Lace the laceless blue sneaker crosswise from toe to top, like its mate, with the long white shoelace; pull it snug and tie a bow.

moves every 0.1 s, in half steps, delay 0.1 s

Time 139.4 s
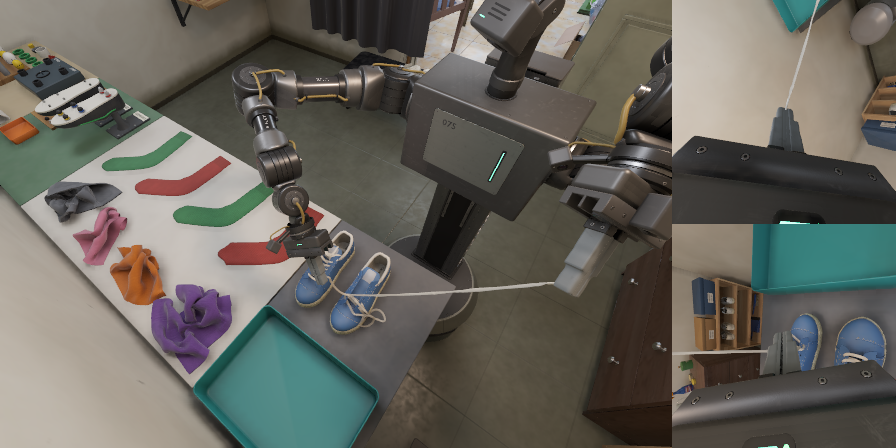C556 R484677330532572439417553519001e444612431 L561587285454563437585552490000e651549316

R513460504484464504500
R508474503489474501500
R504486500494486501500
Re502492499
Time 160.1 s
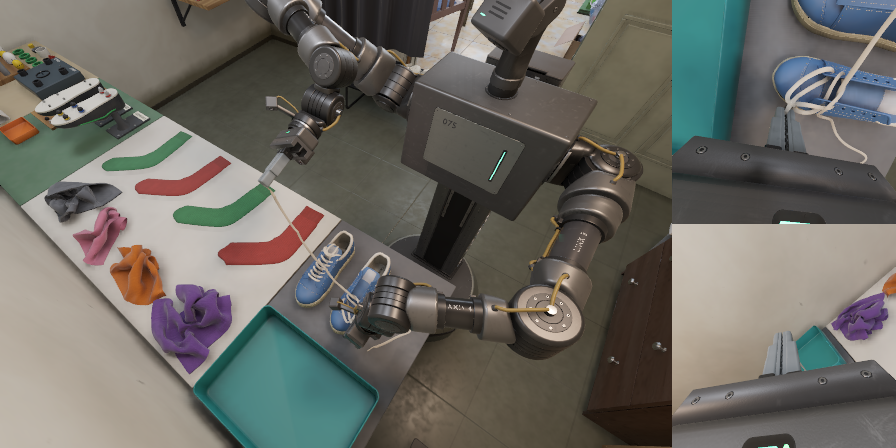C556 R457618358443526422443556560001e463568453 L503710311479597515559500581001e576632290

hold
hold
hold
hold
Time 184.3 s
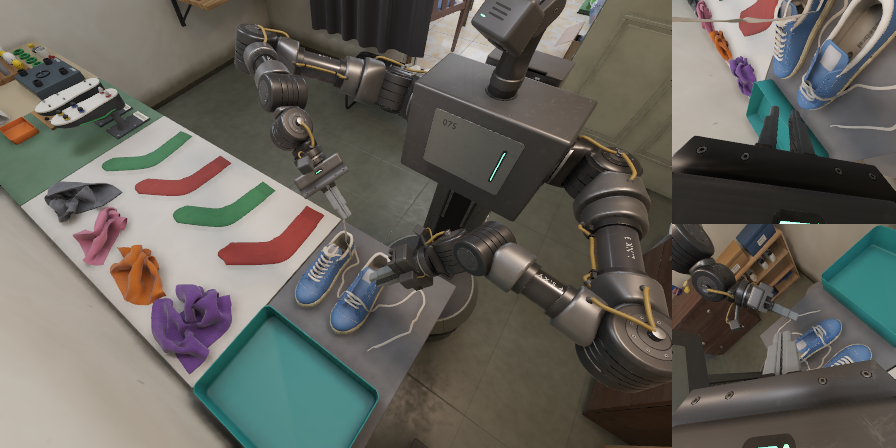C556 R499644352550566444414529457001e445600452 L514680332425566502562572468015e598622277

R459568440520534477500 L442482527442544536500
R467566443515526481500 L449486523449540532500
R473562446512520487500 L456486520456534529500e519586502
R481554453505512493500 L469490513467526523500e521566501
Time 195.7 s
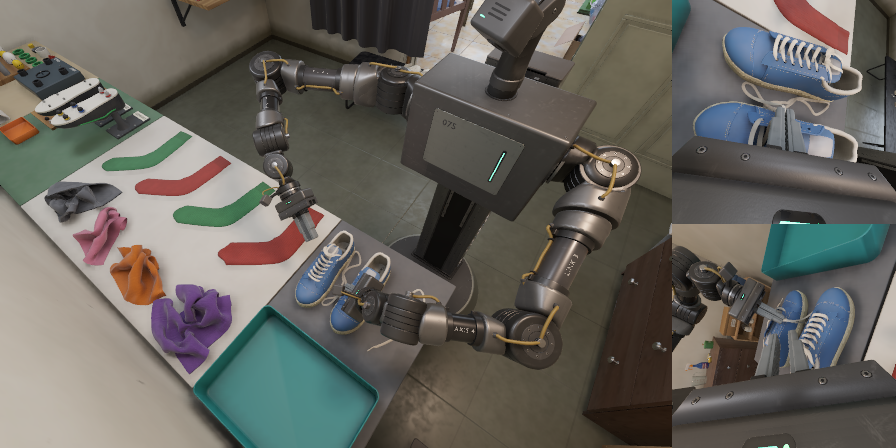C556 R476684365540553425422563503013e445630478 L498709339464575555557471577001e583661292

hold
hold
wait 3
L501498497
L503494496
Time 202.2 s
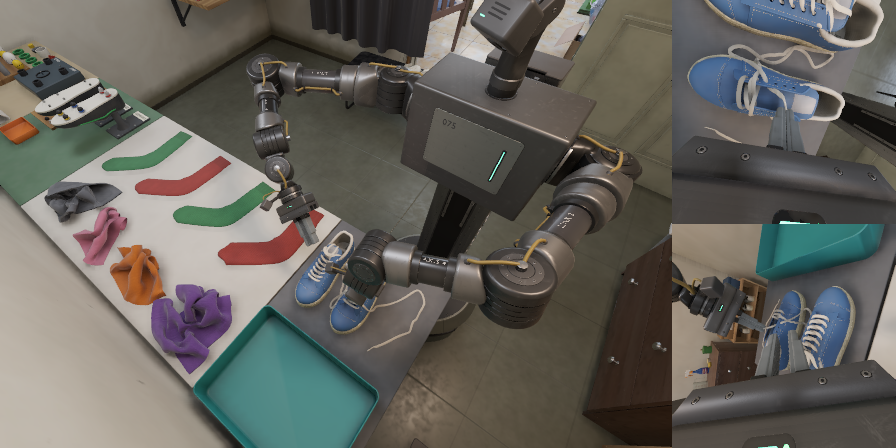C556 R476685360537558428424564512013e443629471 L512702339505595531557472577000e566620300

R514516408546530493500e494450335 L537480551492500511500
R516518403547532492500 L531488545487502515500
R520518401547532492500 L529492539481502521500e506486495
R529520405543528492500 L526498534479500524500e501478502
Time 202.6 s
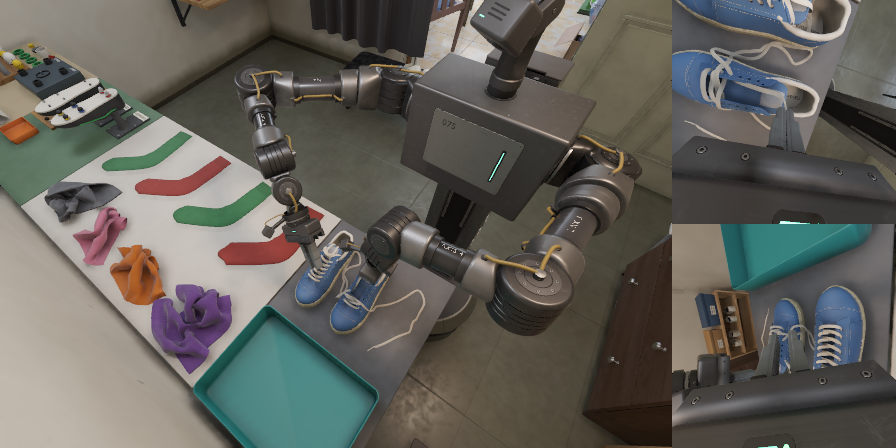C556 R479688343529576441433560544013e441621442 L519698349499597526558480579000e569619297

R538524414535524494500 L522498531476500528500
R554528424525518496500 L521500530475500530500e483470524
R566532431517512498500 L519500529477500530500e476456537
R581536439 L518500527479500526500
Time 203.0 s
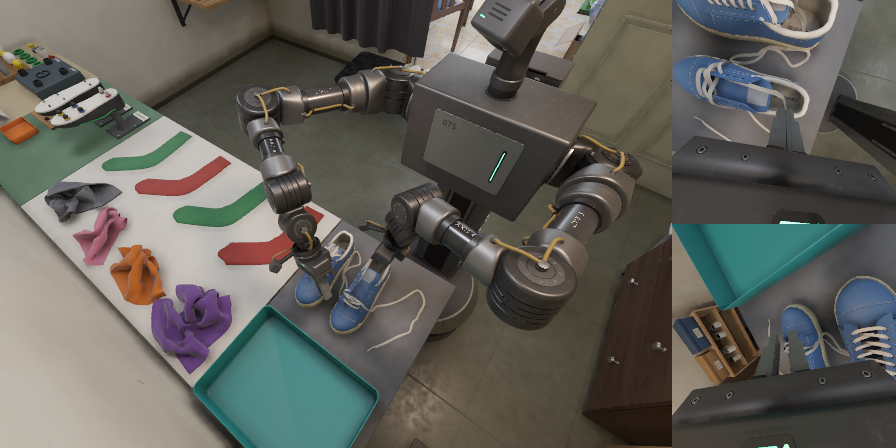C556 R486693325524587457444549567013e450617412 L524698355482598510560503580000e567614299

R588538443 L515498521482500522500
R591538445500500500500 L513498516486500516500e472476543
R591540445501502502500 L510500511490500512500e479474538
R581540453505506502500 L505500506494500505500
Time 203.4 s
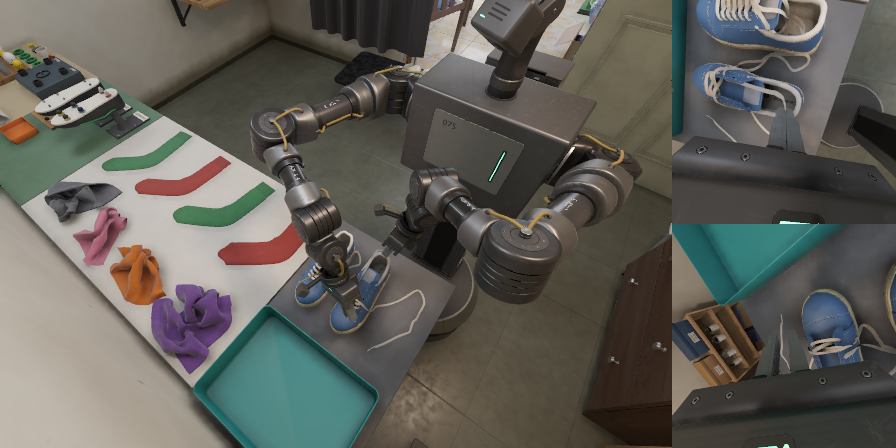C556 R503700314523589460446546571013e459621394 L527697360466594498558523578000e562608307

R569542459512510505500
R547544470521518507500
R531546478528524511500
R513548487535530512500
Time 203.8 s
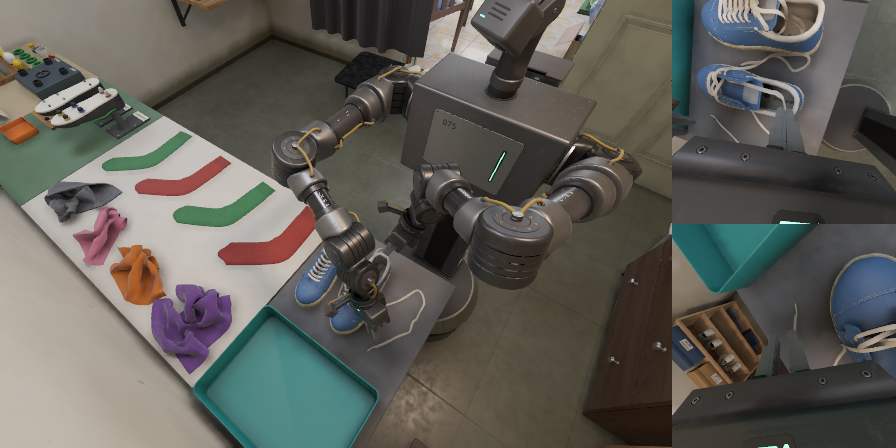C556 R516709306519592466450539577013e473625379 L527698361464593495557526578000e560605311

R504548494540534513500 L500500500
R498542496538532514500
R497534499533528513500
R497526499525522510500
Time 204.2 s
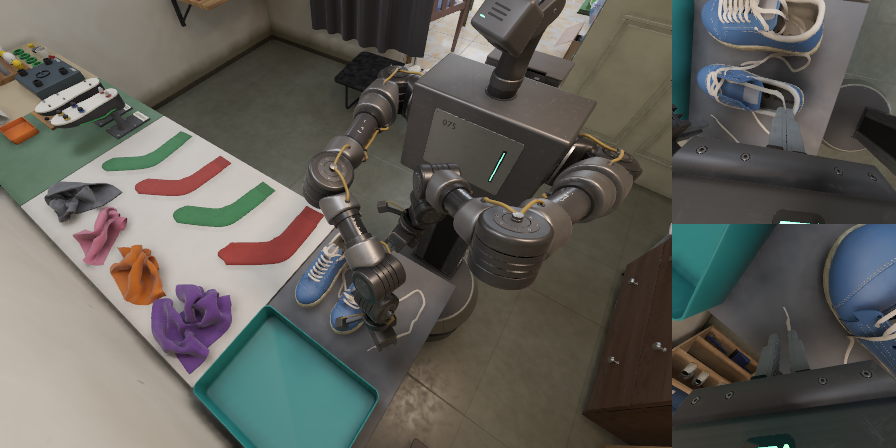C556 R518718304506599487466514593013e492628366 L527698361464593495557526578000e560605311

R497518499516516505500
R499508498508508503500
hold
hold
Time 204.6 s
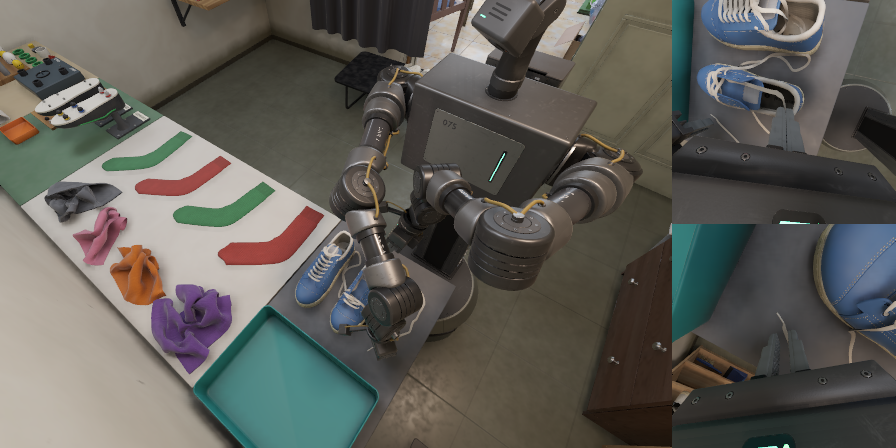C556 R518722303501600500476500597013e505632360 L527698360464593495557526578000e560605311

hold
R500502500500498500503
R498504501
R497506499500496500500
R496508500500494500500
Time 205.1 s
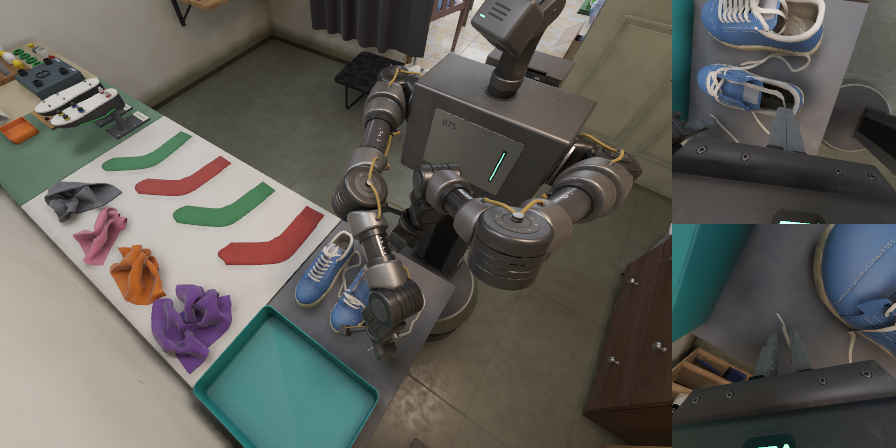C556 R518722303501600500475500597016e506632360 L527698361464593495557526578000e560605311

R497512499500492500500
R496514500
R497518499
R497522499500498500500
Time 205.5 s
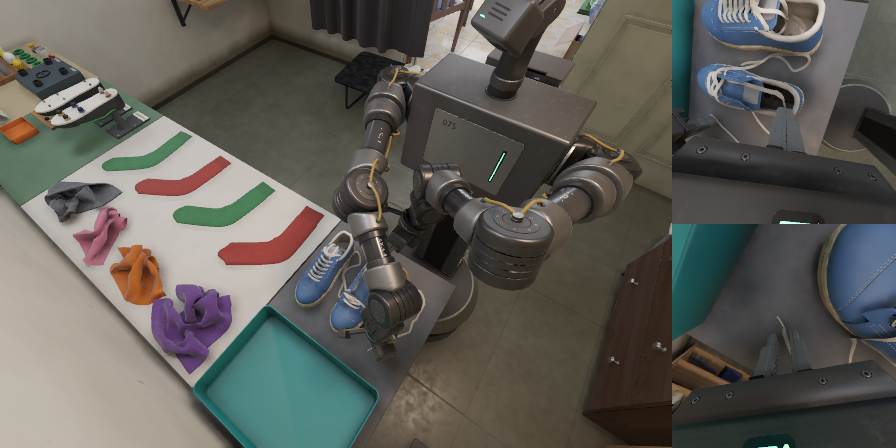C556 R517724303501600500472500596016e507633360 L527698361464593495557526578000e560605311

R500524500
R500522500
R500516500
R500510500498500501483
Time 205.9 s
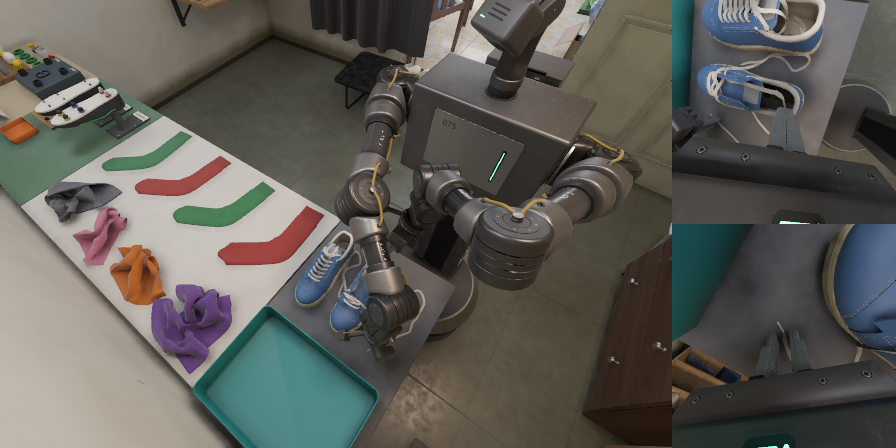C556 R517729303501600500471500596016e508636360 L527698360464593495557526578000e560605311

hold
R500502500
hold
hold
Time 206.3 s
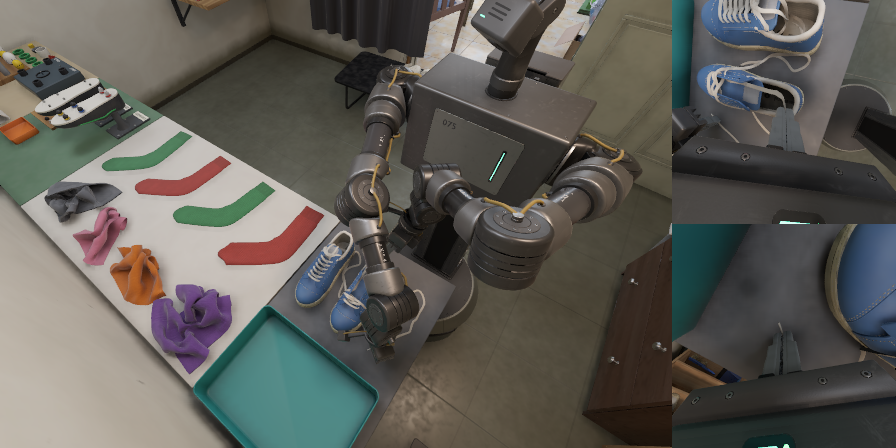C556 R517730303500600500471500596001e508637360 L527698361464593495557526578000e560605311

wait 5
R500494500
R501482502
R500466500
R501452502501502497500
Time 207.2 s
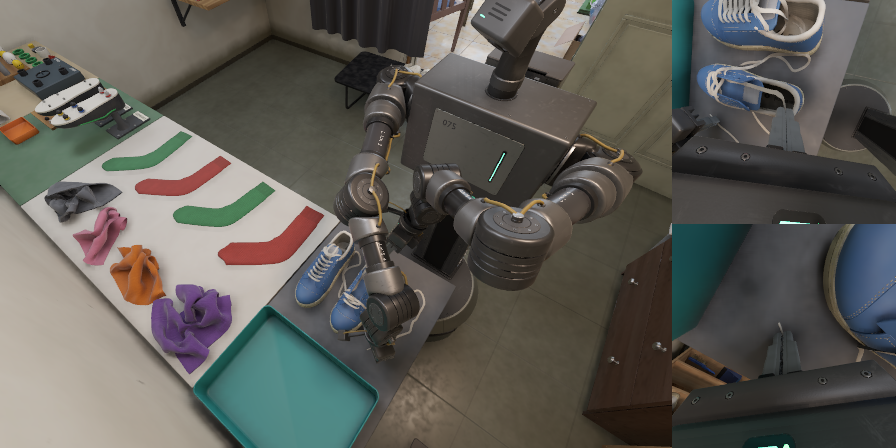C556 R517728303500600500471500596001e507636360 L527698360464593495557526578000e560606311

R503440505501510493500
R503428510503518487500
R502422517503528479500e442448522
R501418524503536470500e422446537
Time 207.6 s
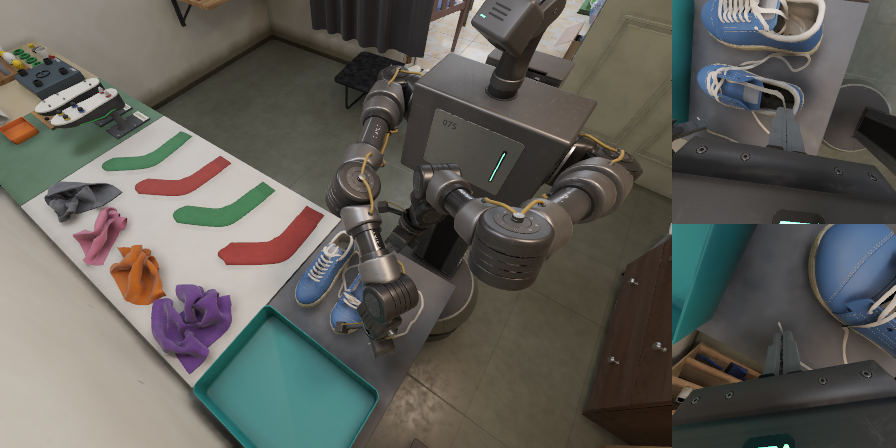C556 R517716304506600500478501598001e503629361 L527698360464593495557526578000e560605311

R500416531504544462500e404456550
R500414536504550460500e401468561
R501418538506554459500e396480570
R503422541508554458500
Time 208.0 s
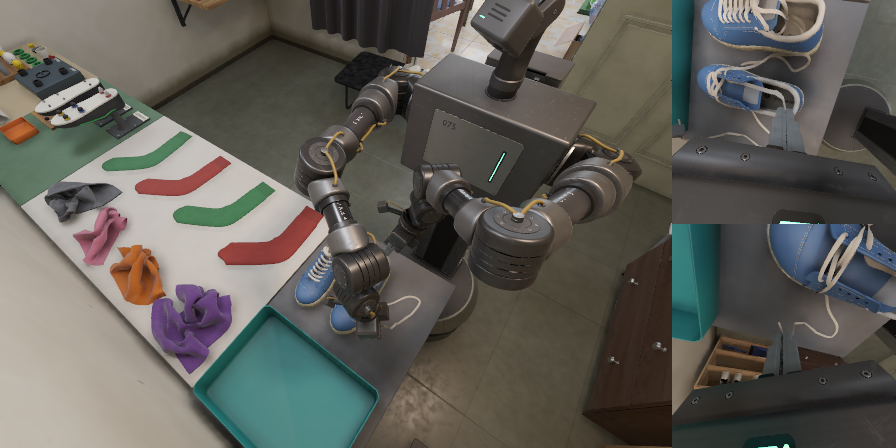C556 R517700310529596497509500600001e486620370 L527698361464593495557526578000e560606311

R504428549510556457500
R503440555513554460500
R500458554515550463500
R501480547515542468500
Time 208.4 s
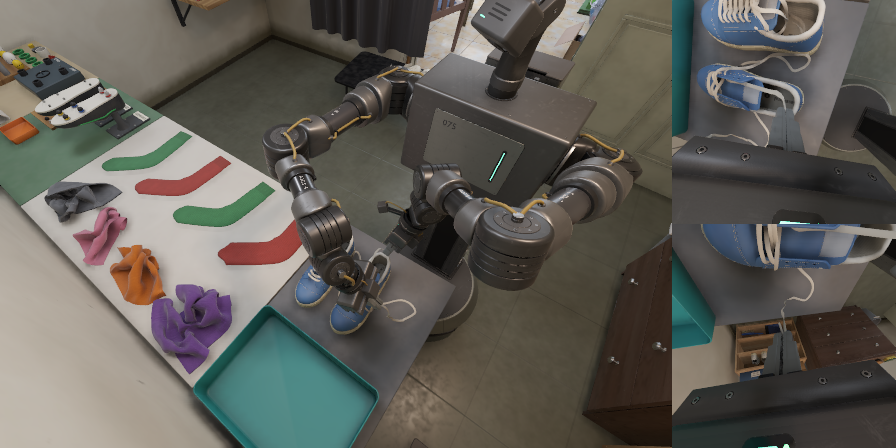C556 R518686320550586488542487590001e467623385 L527698361464593495557526578000e560606311

R501508533512532474500
R499526521508522480500
R495540507504512487500
R494546501502506490500
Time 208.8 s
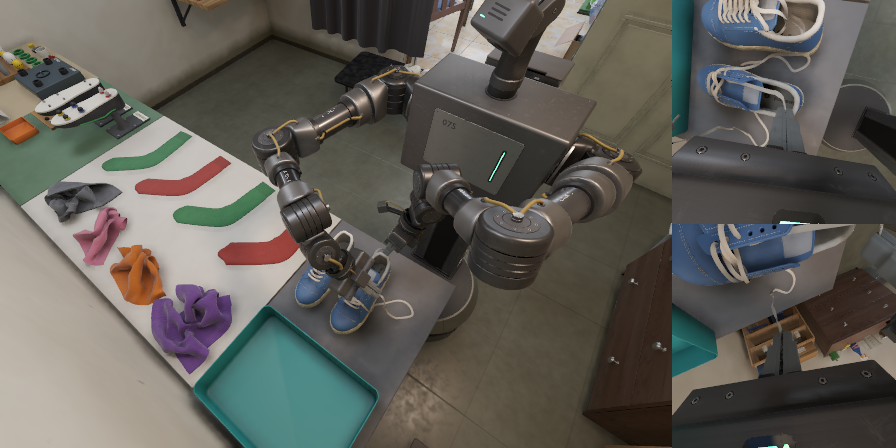C556 R517688326561578483556473578001e458632396 L527698361464593495557526578000e560605311

R496540496
R496530497
R499514498499500498500
hold
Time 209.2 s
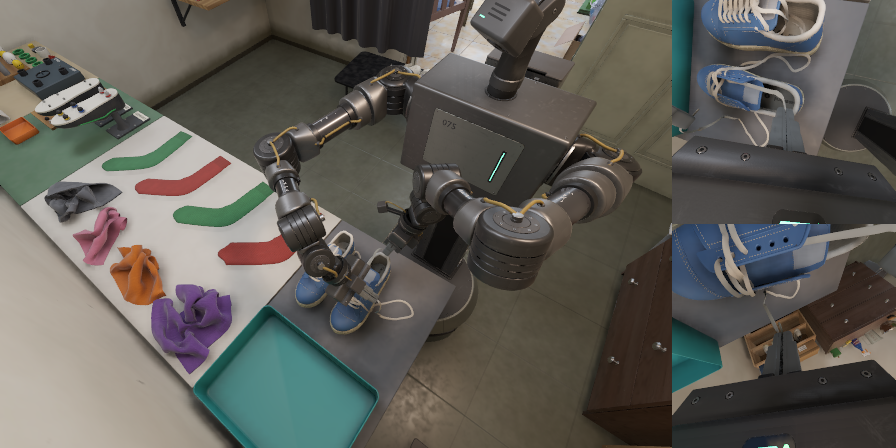C556 R516695325563576482556471577001e457639398 L527698360464593495557526578000e560605311

hold
hold
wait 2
R499512498
R497526499
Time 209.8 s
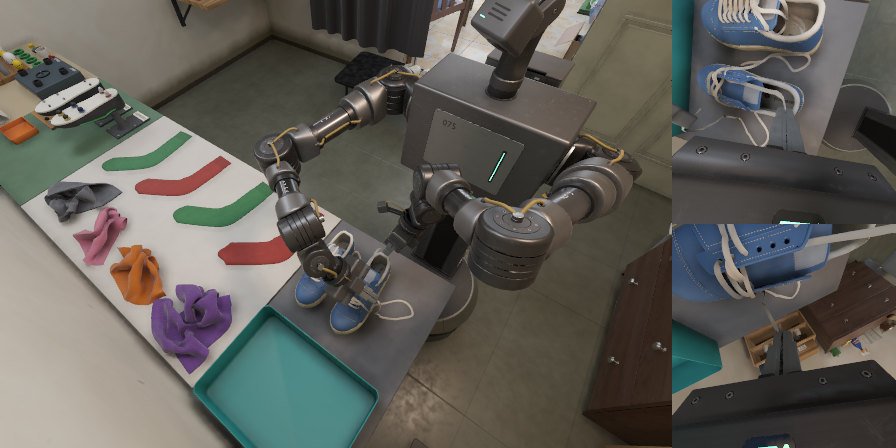C556 R516695325563575482556471577001e457639398 L527698361464593495557526578000e560605311

R496538500
R496536500
R495534503
R496528504
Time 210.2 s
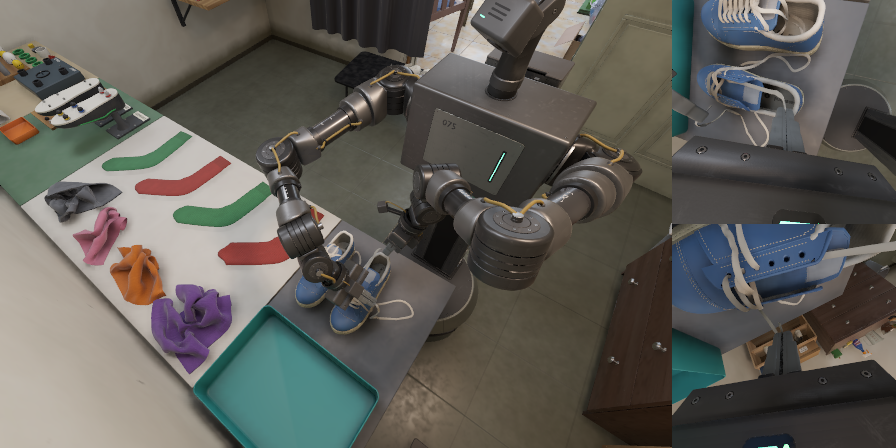C556 R515702325564575482556471577001e458643398 L527698361464593495557526578000e560605311

R497518504
hold
hold
hold
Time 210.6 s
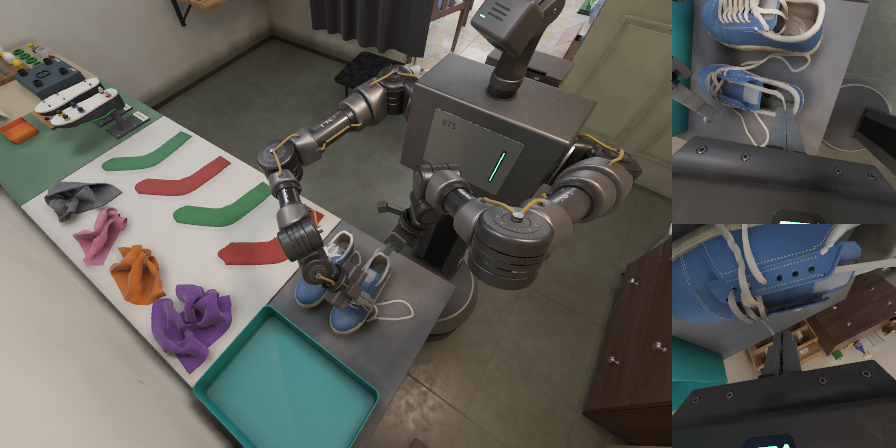C556 R515705325564575482556471577001e458645398 L527698361464593495557526578000e560605311

R501500502502498504500
R500504504505498506500
R499508507507496510500
R497510508508494512500
R496508506507496510500
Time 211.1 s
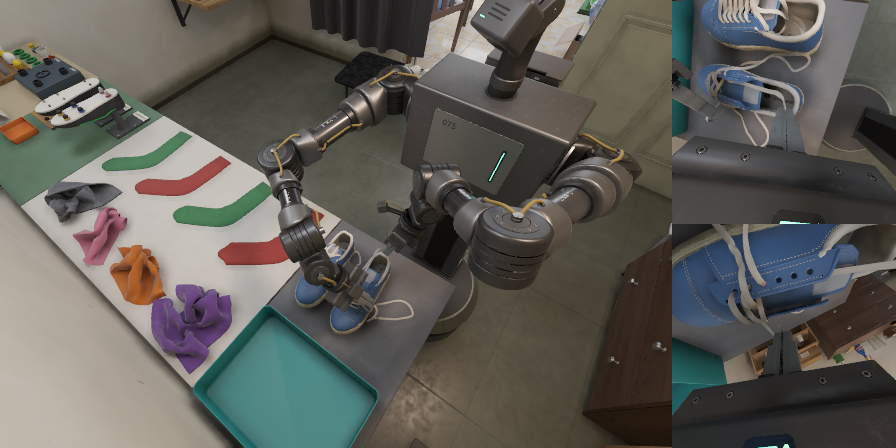C556 R515706326561578485556471577001e459644397 L527698361464593495557526578000e560605311

R496506506
R495506507
R493506508
R493506508
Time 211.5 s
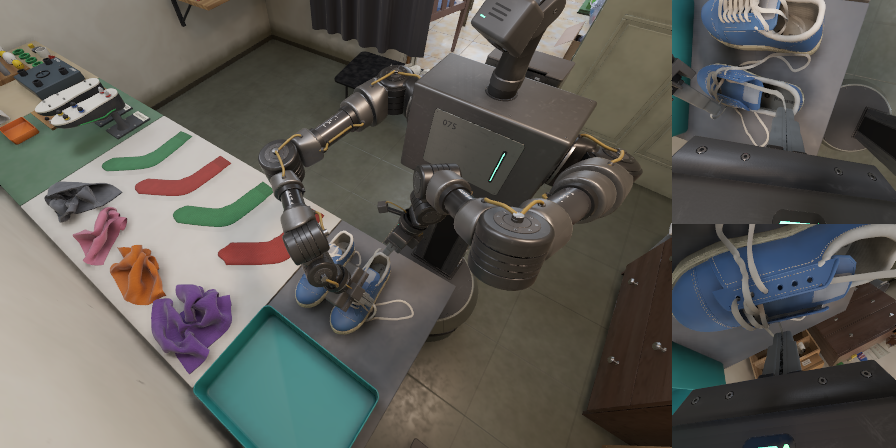C556 R514707327558581489556471577001e459642395 L527698360464593495557526578000e560605311

R494506505
R496506504
R495504503499500498500
hold
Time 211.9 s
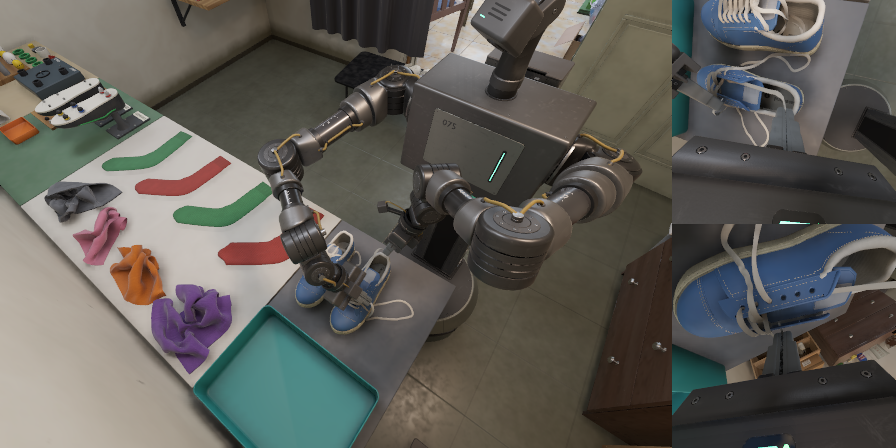C556 R513708328558581489556471577001e459643396 L527698361464593495557526578000e560605311

R498500501
hold
hold
hold
hold
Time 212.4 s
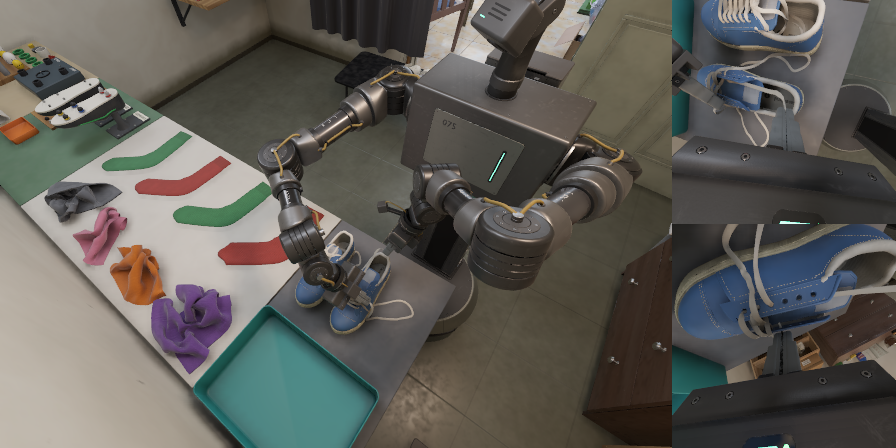C556 R512709329559580488556471577001e458643397 L527698361464593495557526578000e560605311

R500500500500500500511
hold
hold
hold
hold
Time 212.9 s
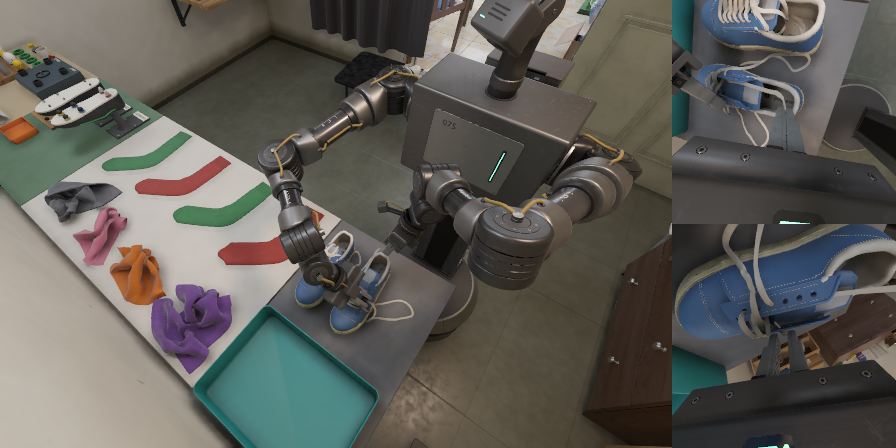C556 R512709329559580488556470577012e458643397 L527698361464593495557526578000e560605311

hold
hold
R498496501
R496492502e496488502
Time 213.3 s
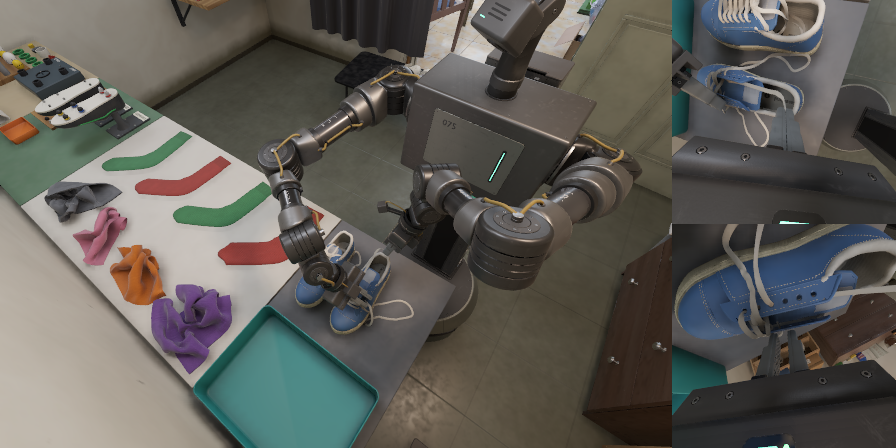C556 R512709329559580488556470577012e458643397 L527698361464593495557526578000e560605311

R494488501502500504500
R492486502504498507500
R491486504508496512500
R490488507513494516500
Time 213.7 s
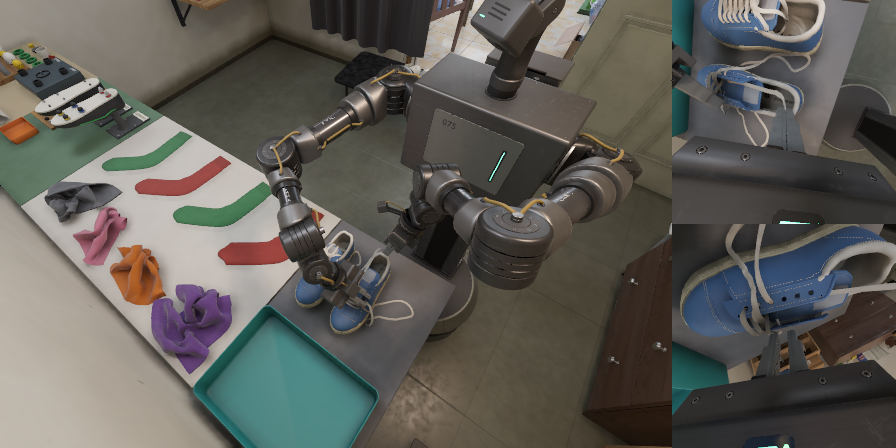C556 R511707329557582489556471577012e458640396 L527698361464593495557526578000e560605311

R492490511515492521500e522452460
R493494513517490525500e531436455
R492496515521488528500e538430452
R491498518521490528500e543434452
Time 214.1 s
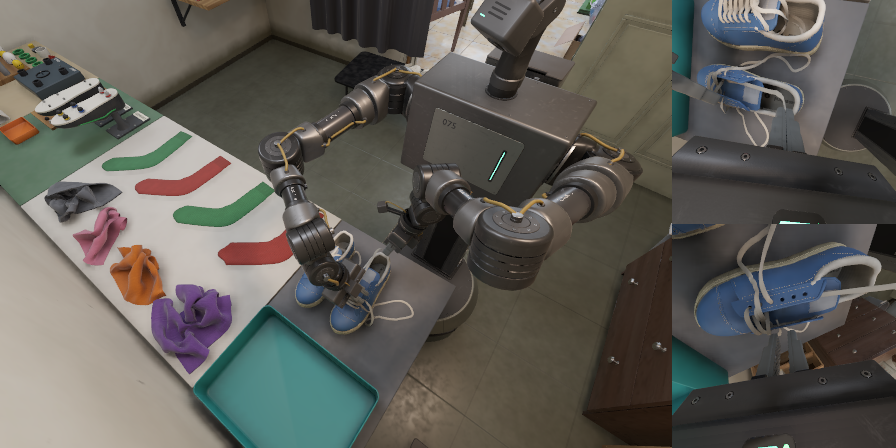C556 R509705331546589500556471578012e462631390 L527698360464593495557526578000e560605311

R492502520519492524500e535452462
R490502521513494518500e524464477
R491514522508496512500e513482489
R494516519504496507507e502488499
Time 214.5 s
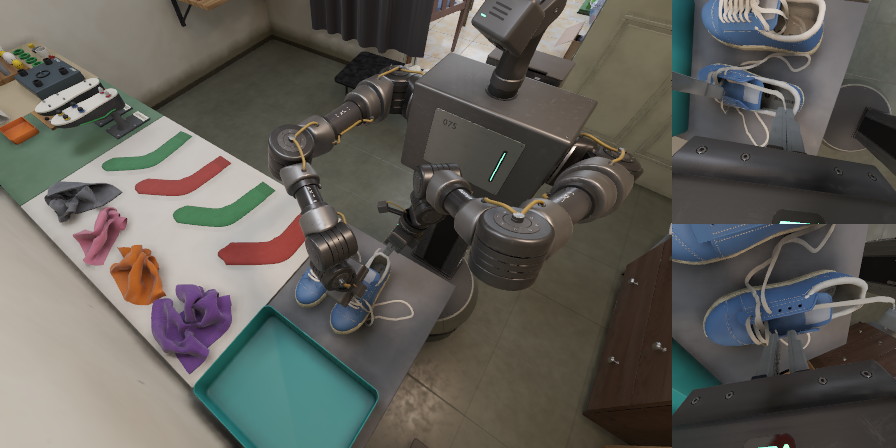C556 R508705334531594513556471577012e469621382 L527698360464593495557526578000e560606311

R496520513
R498522505
R496516497
R495514494
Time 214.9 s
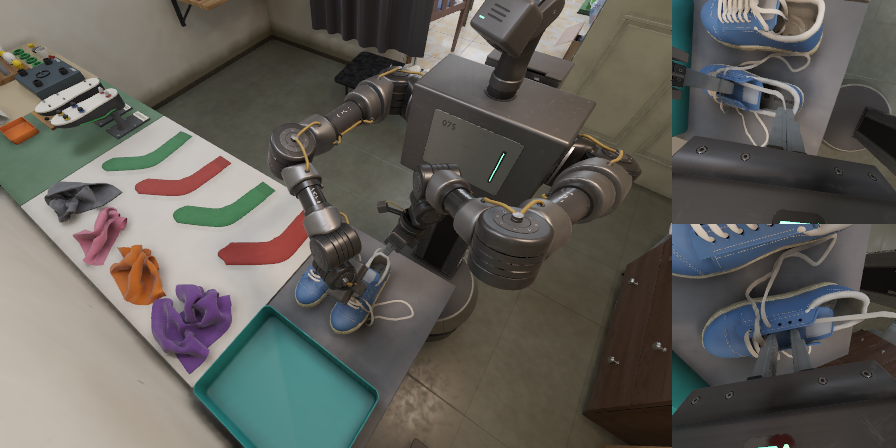C556 R507709337528595515556471578019e470621382 L527698361464593495557526578000e560606311

R496508491
R499506489
R504502489
R509502491
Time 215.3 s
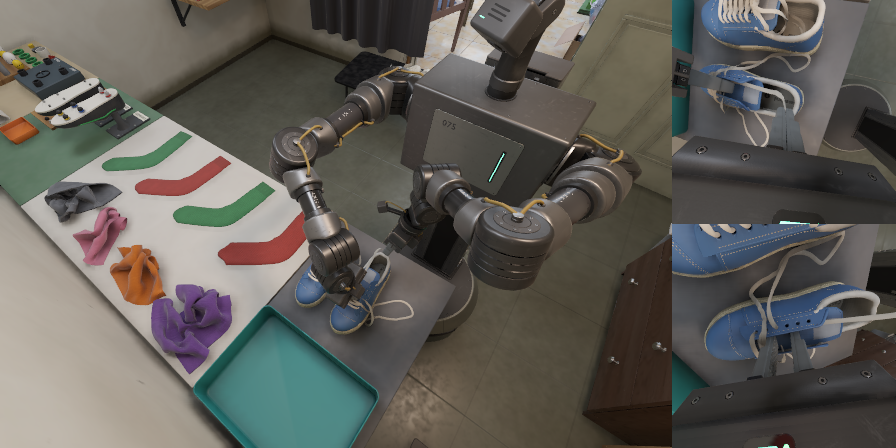C556 R506711336528595515556471578019e471622381 L527698361464593495557526578000e560606311

R512500492
R512500492
R510500493
R508500494
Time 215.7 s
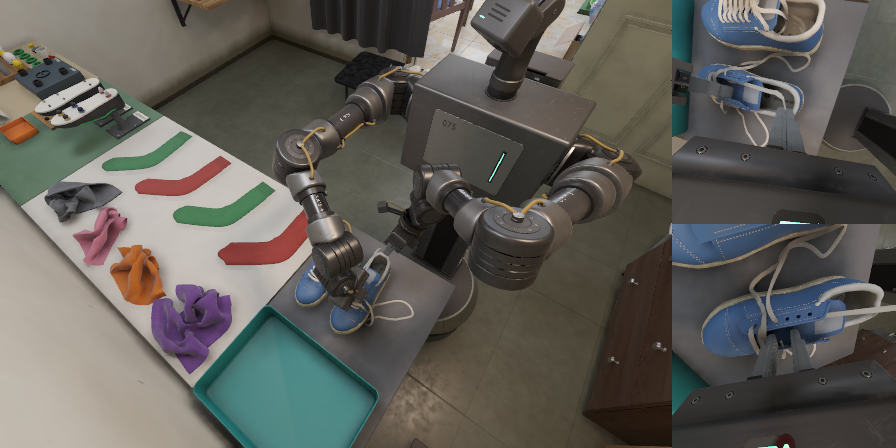C556 R508711334528595515556471578019e473622379 L527698361464593495557526578000e560606311

hold
R504500498
hold
hold
